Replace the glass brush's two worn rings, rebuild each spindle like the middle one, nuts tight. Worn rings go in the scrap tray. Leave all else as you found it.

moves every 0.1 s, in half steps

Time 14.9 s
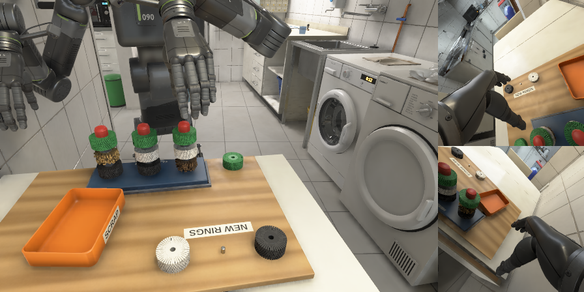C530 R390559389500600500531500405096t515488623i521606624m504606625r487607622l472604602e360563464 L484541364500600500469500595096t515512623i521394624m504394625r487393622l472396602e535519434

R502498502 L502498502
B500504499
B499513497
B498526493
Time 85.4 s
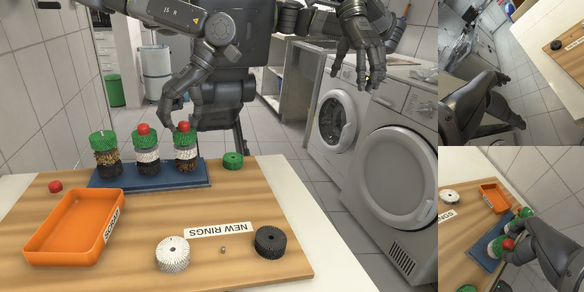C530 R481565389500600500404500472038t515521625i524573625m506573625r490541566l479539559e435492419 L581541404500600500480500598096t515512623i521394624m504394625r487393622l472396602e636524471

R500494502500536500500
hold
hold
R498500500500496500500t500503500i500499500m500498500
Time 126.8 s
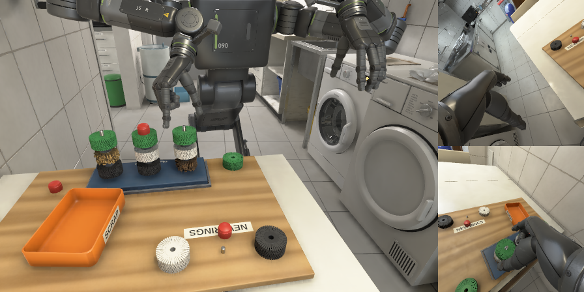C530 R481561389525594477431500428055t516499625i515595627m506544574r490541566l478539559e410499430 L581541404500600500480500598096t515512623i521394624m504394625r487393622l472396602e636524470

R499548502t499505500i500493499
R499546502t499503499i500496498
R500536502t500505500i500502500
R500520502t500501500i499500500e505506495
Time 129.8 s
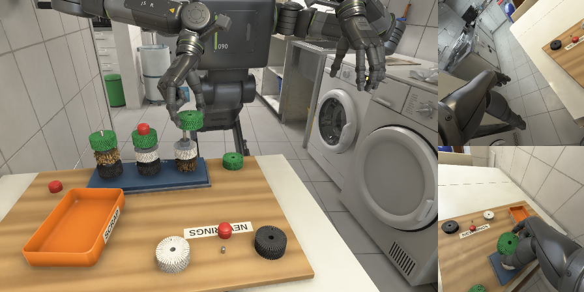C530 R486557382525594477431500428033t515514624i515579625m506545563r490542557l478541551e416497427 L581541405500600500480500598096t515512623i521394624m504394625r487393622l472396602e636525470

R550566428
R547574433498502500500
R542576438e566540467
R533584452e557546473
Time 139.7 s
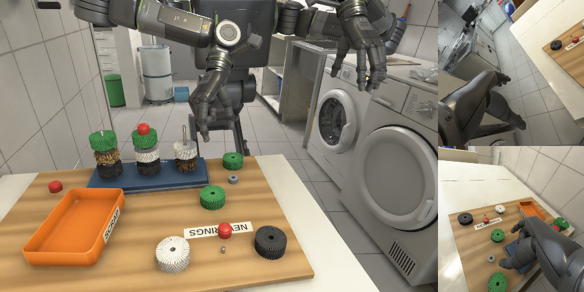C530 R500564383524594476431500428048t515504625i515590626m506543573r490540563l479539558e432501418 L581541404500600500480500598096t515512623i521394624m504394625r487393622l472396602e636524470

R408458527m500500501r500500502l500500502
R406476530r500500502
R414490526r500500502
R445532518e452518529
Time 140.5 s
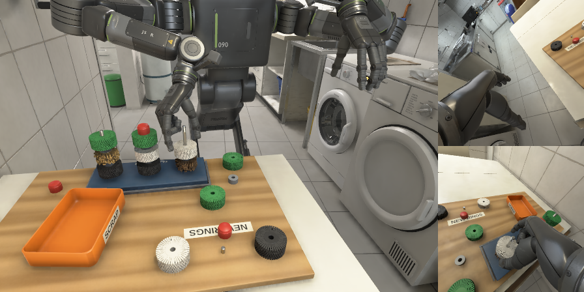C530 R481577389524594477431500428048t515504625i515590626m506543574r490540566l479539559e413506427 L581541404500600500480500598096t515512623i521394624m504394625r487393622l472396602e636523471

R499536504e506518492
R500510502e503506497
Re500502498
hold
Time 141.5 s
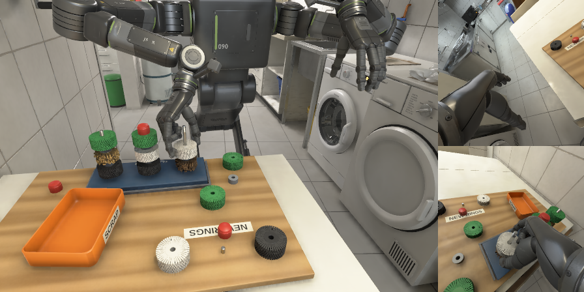C530 R481580389525594477431500428043t515508625i515587626m506543574r490540566l479539559e413509426 L581541404500600500480500598096t515512623i521394624m504394625r487393622l472396602e636524470

Rt500510500i500491500
Rt500503500
Rt500502499i500497499
Rt501508499i501492499m500500497r500500497l500500498
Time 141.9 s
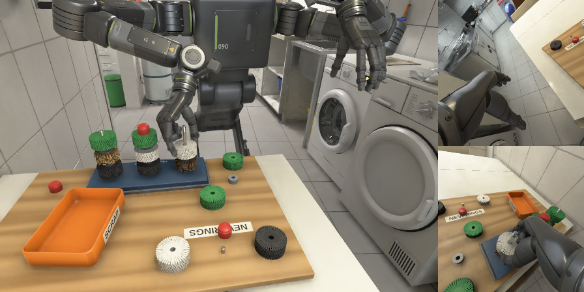C530 R481580389524594477431500428034t515513625i515581626m506543574r490540566l479539559e413509426 L581541404500600500480500598096t515512623i521394624m504394625r487393622l472396602e636524470

Rt501514498i501488498l501500497
Ri501489499m500500497
Rt501516498i501485498m500500497r500500497l501501497
Rm500500497
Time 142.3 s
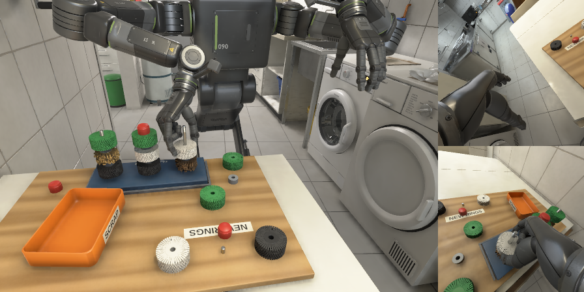C530 R481580389524594477431500428032t515515624i515580625m506544570r491540562l479539556e413509426 L581541404500600500480500598096t515512623i521394624m504394625r487393622l472396602e636524470

Rm500500497r500500497l500500498
Rm500500497r499500497l500500498
R499486502
R499466502m500500497r500501497l500501498
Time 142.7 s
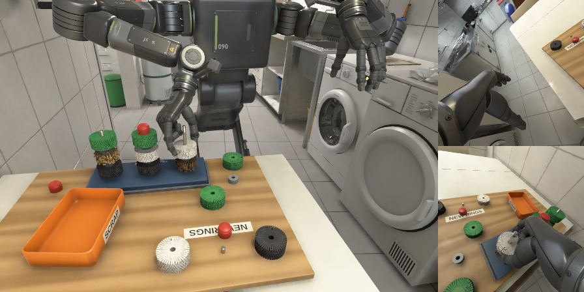C530 R481579389524594477431500428032t515515624i515580625m507544566r490540559l479540553e413508426 L581541404500600500480500598096t515512623i521394624m504394625r487393622l472396602e636524470

R500440500
R500416500e489460513
R500402500m500501498r499501499l500501499e487450516
R499396496e488454517
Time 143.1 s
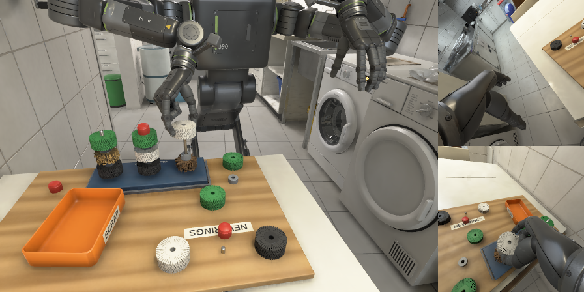C530 R481564389525594476431500428032t515514624i515580625m507544564r490541557l479541552e411501429 L581541404500600500480500598096t515512623i521394624m504394625r487393622l472396602e636525470

R496426474e493470512
R494474442t500516498r500501499e500488502
R492522419e510512489
R493546413e515526484 Le499506494
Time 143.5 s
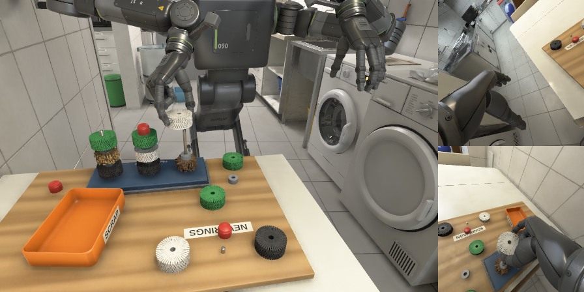C530 R480557378524594477431500428033t515515624i515580625m507545563r490542556l478542551e411498430 L581542405500600500480500598096t515512623i521394624m504394625r487393622l472396602e636525470

R491554414e520528481
R491558416e522526480
R493560421
R491568424
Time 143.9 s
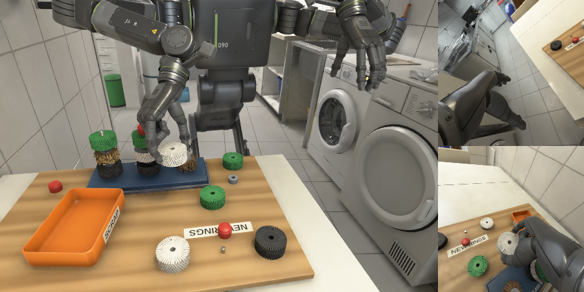C530 R478567362524594477431500428033t515515624i515580625m507545563r490542556l478542551e416504425 L581541404500600500480500598096t515512623i521394624m504394625r487393622l472396602e636524471

R495576437
R496586458e528542481
R497588480e523542486
R499580496e520540489
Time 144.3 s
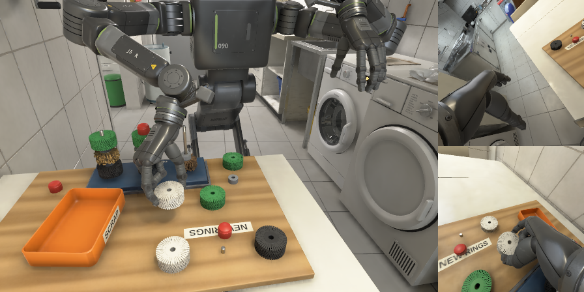C530 R477587350524594477431500428033t515515624i515580625m507545563r490542556l478541551e422513421 L581541404500600500480500598096t515512623i521394624m504394625r487393622l472396602e636524470

R500560502
R501542504
R500520502
hold
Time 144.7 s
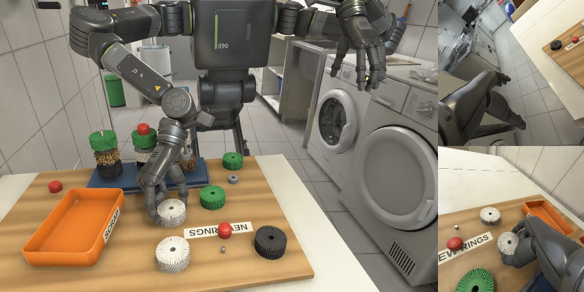C530 R477597350524594477431500428033t515515624i515580625m507545563r490542556l478541551e424518420 L581541404500600500480500598096t515512623i521394624m504394625r487393622l472396602e636524470

hold
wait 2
Rt500512499i501489499
R500496502t500504500i500496500
R500494502t500499500i500501500
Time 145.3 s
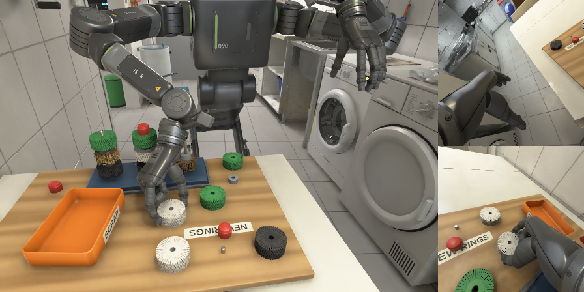C530 R477597350524594477431500428033t514514624i515580625m507545563r490542556l478541551e424518420 L581541404500600500480500598096t515512623i521394624m504394625r487393622l472396602e636524470

R500488502t500499500i500501500
R499468502t500498500i500502500
R499444504t500498500i500502500
R501420520t500494500i500505500m500500502r500499501l500499501e478458512
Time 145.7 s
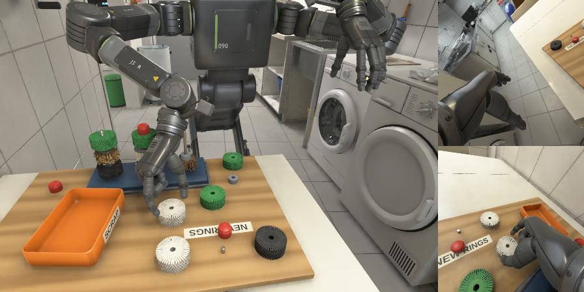C530 R477589350524594476431500428037t514511625i515583625m507545563r490542556l478541551e422515421 L581541404500600500480500598096t515512623i521394624m504394625r487393622l472396602e636524470

R504408542t500492500i500507500m500499506r500497503l500499504e475450515
R507414568t501493500r500498506l500499503e468454520
R508428589m500500506l501499506e467466523
R508434599m500500506r500500503l501499504e465466525
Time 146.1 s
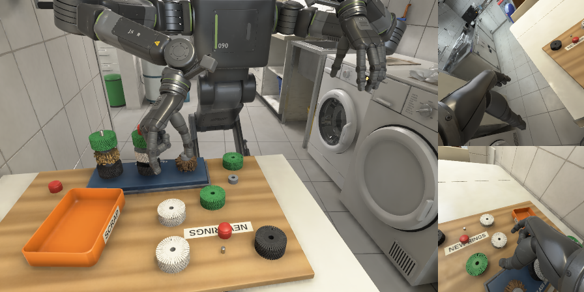C530 R478572365524594476431500428048t515504625i515589625m507544570r490540562l478540557e416506425 L581541404500600500480500598096t515512623i521394624m504394625r487393622l472396602e636524470

R509438601r500500502l501499504
R511438600r500500502
R509444595m500500501r500500502
R507470570r500500502e494482508
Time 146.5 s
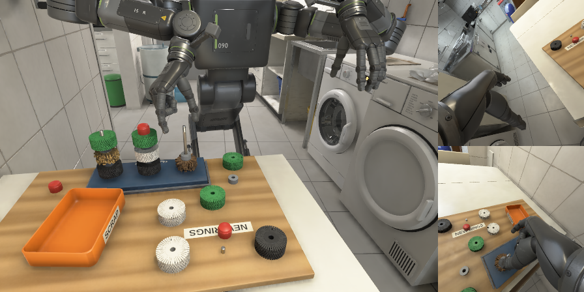C530 R480560385525594476431499428048t515503625i515589625m506544574r490540564l479539559e411501430 L581541404500600500480500598096t515512623i521394624m504394625r487393622l472396602e636524470

R505496544r500500502
R503506522
R500504508
hold
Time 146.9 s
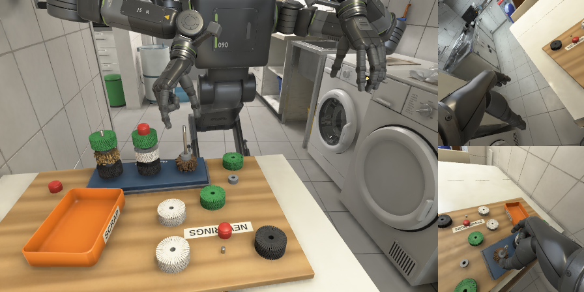C530 R481561389524594476431500428048t515503625i515589625m506544574r490540566l479539559e411500430 L581541404500600500480500598096t515512623i521394624m504394625r487393622l472396602e636524470

hold
hold
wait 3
R500518502t500502500i501498500
R500540502t500508500i501492500
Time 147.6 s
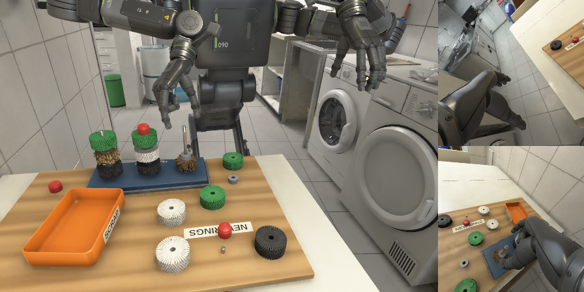C530 R481562389524594477431500428048t515504625i515589625m506544574r490540566l479539559e411500429 L581541404500600500480500598096t515512623i521394624m504394625r487393622l472396602e636524471

R500562502t500511500i500488500
R500576502t500511500i500488500e513532486
R499578502t500509500i500495500
R499566502t500502500i500496500
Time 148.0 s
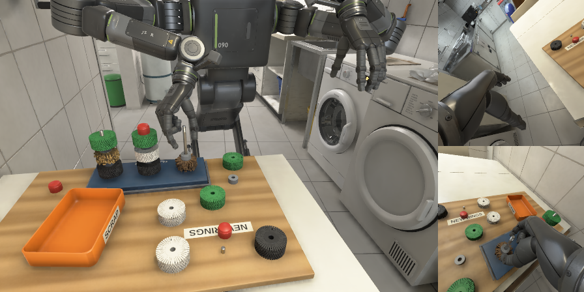C530 R481577389524594477431500428029t515516625i515576626m506544574r490540566l479539559e413507427 L581541404500600500480500598096t515512623i521394624m504394625r487393622l472396602e636524470

R499546502t500502500i500498500
R501530504t500499500
R500514502t500506499i500493499m500500499r500501499l500500499
Rt500501500i500498500m500500501r500501500l500500501
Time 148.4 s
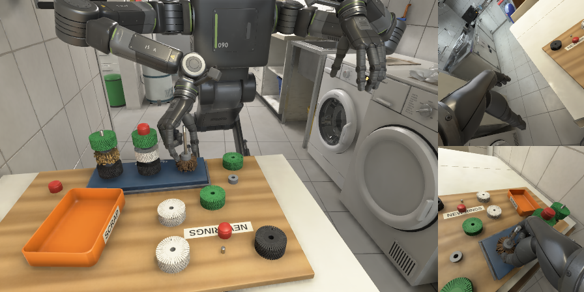C530 R481585389524594477431500428025t515518624i515573625m507544574r490540566l479539559e414512426 L581541404500600500480500598096t515512623i521394624m504394625r487393622l472396602e636524470

Rt500501500i500501500l500500501
Rr500500501
Rt500503500i500497500
Rt500508500i500490500
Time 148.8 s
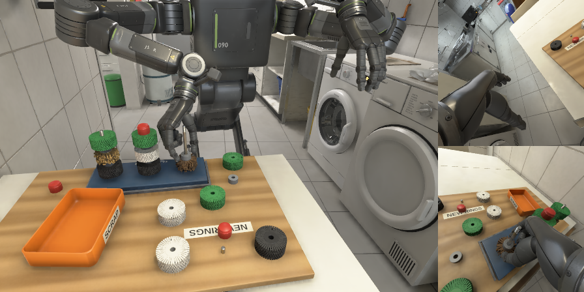C530 R481585389524594477431500428024t515519624i515573625m507544575r490540566l479539560e414512426 L581541404500600500480500598096t515512623i521394624m504394625r487393622l472396602e636524470

Rt500512500i500488500l500500499
Rt500512500i501490500
Rt500504500i500497500
Rt500503498i501494498m500500499r500500499
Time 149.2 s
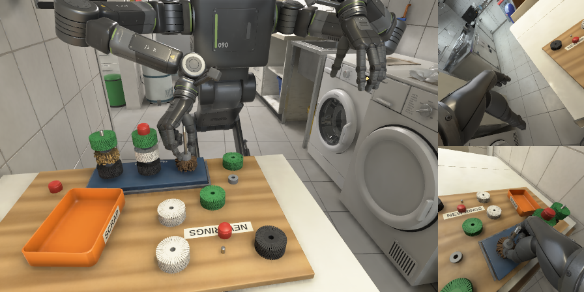C530 R481585389524594476431500428011t515528625i515565626m507544575r490540566l478539559e414512426 L581541404500600500480500598096t515512623i521394624m504394625r487393622l472396602e636524470

Rt501508497i502488496m500500497r500500497l501501498
Rt501514496i502485495
Rt501514496m500500497r500500497l501501497
Rt501515496m500500497r500500497
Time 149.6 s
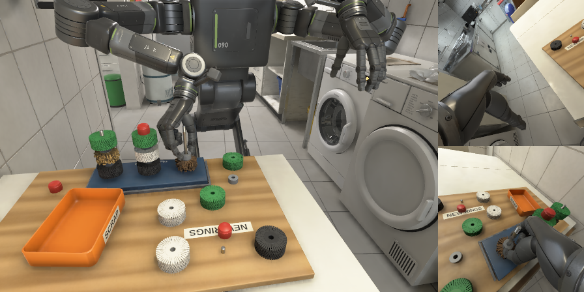C530 R481585389524594477431500428011t515527624i515562625m507544572r490540563l479540557e414512426 L581541404500600500480500598096t515512623i521394624m504394625r487393622l472396602e636524470

Ri502486496m500500497r500500497l500500498
Rm500500497r500500497l500500498
hold
Rm500500497r500501497l500501498
hold
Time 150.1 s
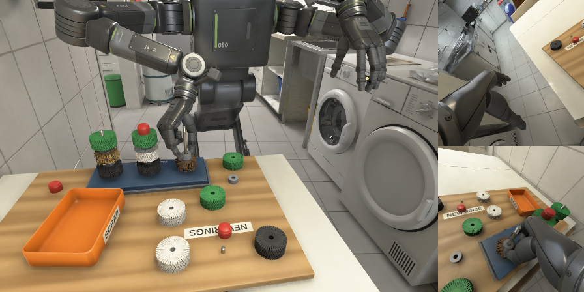C530 R481585389524594477431500428011t515528624i515563626m507544567r490541559l479540554e414512426 L581541404500600500480500598096t515512623i521394624m504394625r487393622l472396602e636524470

Rm500500497r500501497l500501498
hold
R502498501m500500497r499501498l500501498
hold
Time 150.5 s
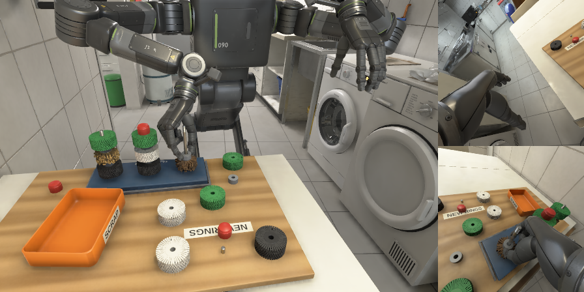C530 R481585389524594476431500428011t515528624i515563626m507544564r490542556l478542551e414512426 L581541404500600500480500598096t515512623i521394624m504394625r487393622l472396602e636524470

R500498502
hold
R500486502
R500464502
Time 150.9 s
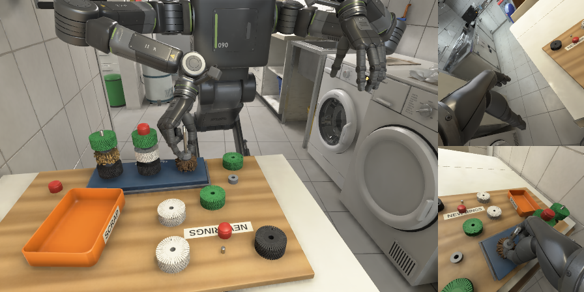C530 R481583389524594477431500428011t515528624i515563626m507544563r490542556l478542551e414511426 L581541404500600500480500598096t515512623i521394624m504394625r487393622l472396602e636524470

R500436502e489462507
R500412502e488452511
R500396502e487450516
R500392502e490450517
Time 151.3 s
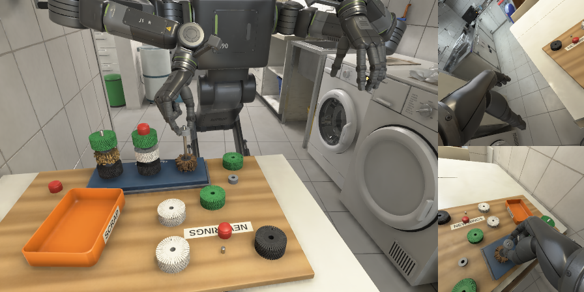C530 R481565389525594476431500428011t515528624i515563626m507544563r490542556l478542551e412503428 L581541404500600500480500598096t515512623i521394624m504394625r487393622l472396602e636524470

R517418494e508462500
R544458479e542476479
R568504466e568494458
R575540461
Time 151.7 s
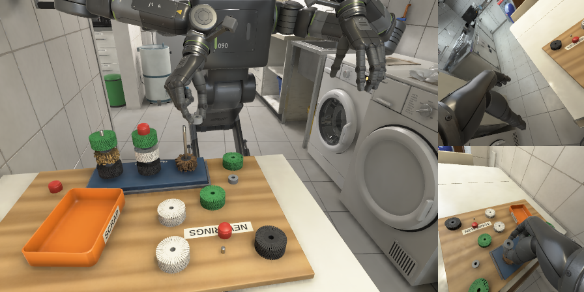C530 R491559384524594477431500428011t515528624i515563626m507544563r490542556l478542551e419497425 L581541404500600500480500598096t515512623i521394624m504394625r487393622l472396602e636524470

R575560461
R573568463
R574568465
R574566465e588538472
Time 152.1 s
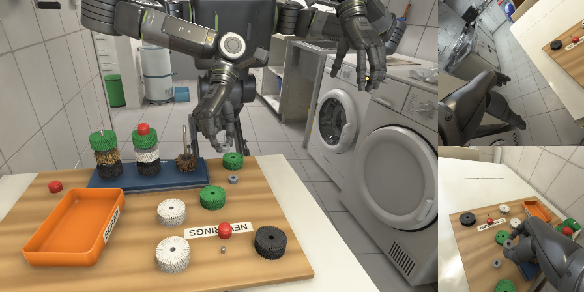C530 R507573375524594477431500428011t515528624i515563626m507544563r490542556l478542551e436505416 L581541404500600500480500598096t515512623i521394624m504394625r487393622l472396602e636524470

R571568463e585540479
R566574467e579548484
R547578476e562554491
R522576488e536550497
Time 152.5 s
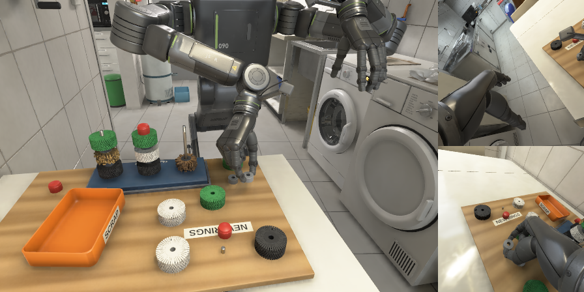C530 R519589369524594477431500428011t515528624i515563626m507544563r490542556l478542551e452514413 L581541404500600500480500598096t515512623i521394624m504394625r487393622l472396602e636524470

R503562497e516540500
R496544501e509528502
R498522500
R499508502
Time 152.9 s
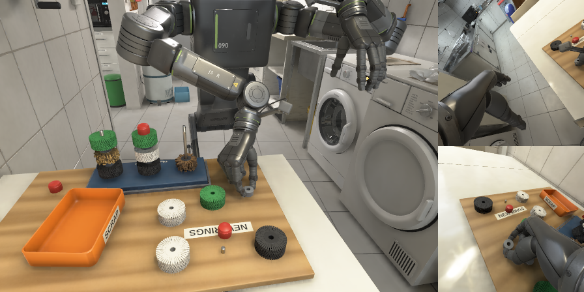C530 R519598369524594477431500428011t515528624i515563626m507544563r490542556l478542551e455520413 L581541404500600500480500598096t515512623i521394624m504394625r487393622l472396602e636524470

hold
hold
hold
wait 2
R496498501
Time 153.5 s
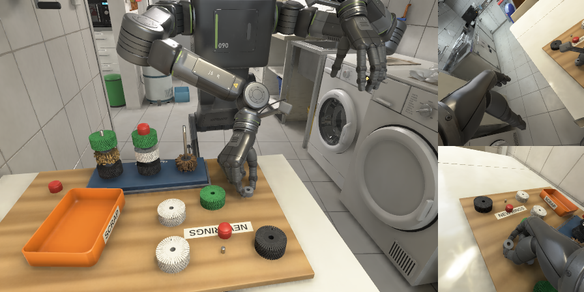C530 R519598369524594477431500428011t515528624i515563626m507544563r490542556l478542551e455521413 L581541404500600500480500598096t515512623i521394624m504394625r487393622l472396602e636524470

hold
hold
hold
R498496500t501507499i501492498m500501500
R498494500t500499500i500499500m500500499
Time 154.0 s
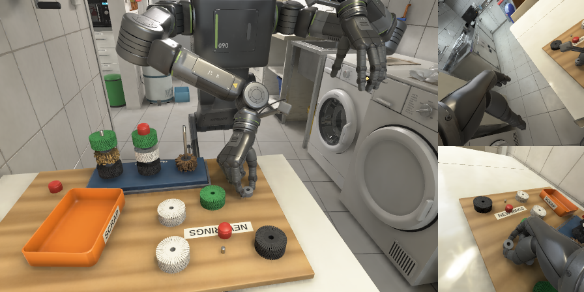C530 R519598369524594477431500428012t515527624i515563626m507544563r490542556l478542551e455521413 L581541404500600500480500598096t515512623i521394624m504394625r487393622l472396602e636524470

R498492500i500501500m500499500
R499488502t500499500i500502500m500499500
R497468503t500499500i500502500
R493446504t500498500i500503500
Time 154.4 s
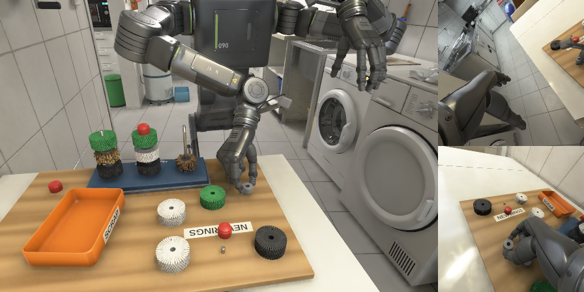C530 R519593369524594476431500428014t515525624i515566626m507543563r490542556l478542551e454519413 L581541404500600500480500598096t515512623i521394624m504394625r487393622l472396602e636524470

R476424512t500492500i500509500m500500504r500500503l501498502e463452501
R455414526t500487500i500514500m499500507r500499503l500499503e444442506
R433418537t500483500i500517500m499501508r500498507l501498505e427446514
R420428543t500483500i500516499m500500506l500499503e411456522
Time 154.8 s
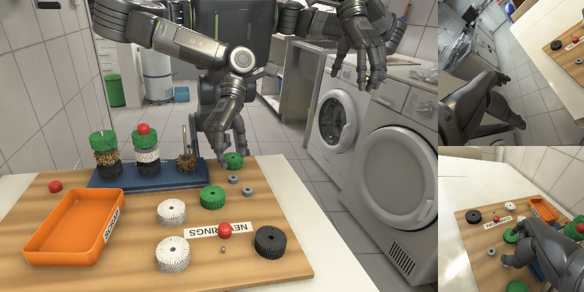C530 R508577374524594476431500428038t515510625i515582626m506544570r490540561l478540555e443509414 L581541404500600500480500598096t515512623i521394624m504394625r487393622l472396602e636524470

R412436545t500490500m500500505e404462530
R409438548r500500502l500500502e405464538
R411436547i500502500r500500502e405464547
R415444546r500500502e412472551
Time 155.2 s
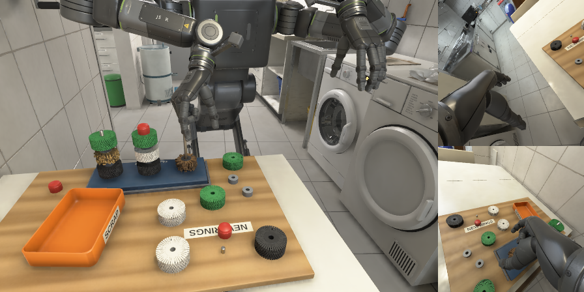C530 R490564384525594476431500428049t515503625i515590625m506543574r490540564l478540557e423501422 L581541404500600500480500598096t515512623i521394624m504394625r487393622l472396602e636524470

R429478538r500500502l501500502
R448520530
R471568516
R491594504l500499501
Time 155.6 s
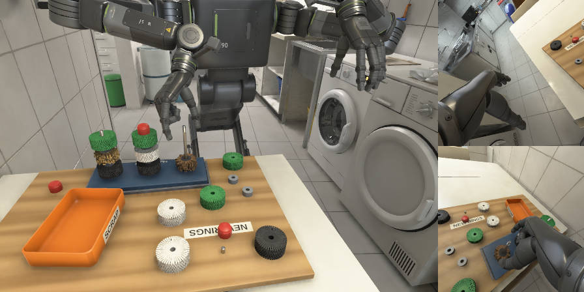C530 R481568389525594476431500428049t515503625i515590625m506543574r490540566l479540559e412503428 L581541404500600500480500598096t515512623i521394624m504394625r487393622l472396602e636524470

R500602500e516550483
R500592502e519544485
R500564502e514530488
R499538504e505530497
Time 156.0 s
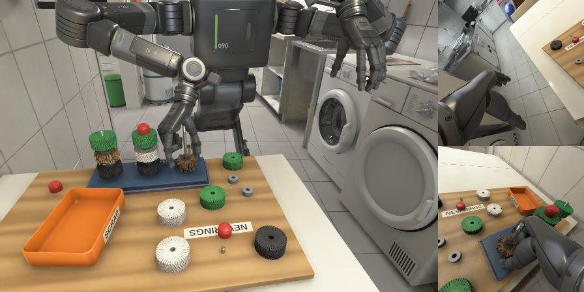C530 R481588389524594477431500428049t515503625i515590625m506543574r490540566l478539560e415512425 L581541404500600500480500598096t515512623i521394624m504394625r487393622l472396602e636524470

R499516502
hold
hold
hold
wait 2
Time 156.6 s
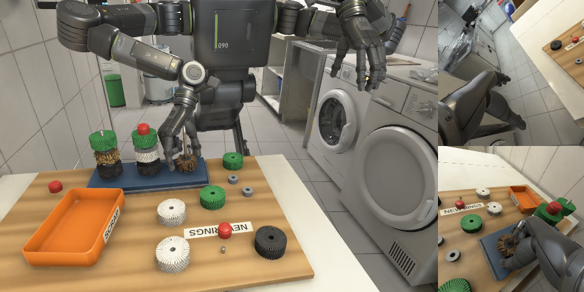C530 R480590389524594477431500428049t515503625i515590625m506543574r490540566l478539560e415515425 L581541404500600500480500598096t515512623i521394624m504394625r487393622l472396602e636524470

R502496501
hold
hold
hold
Rt500505500i500494500
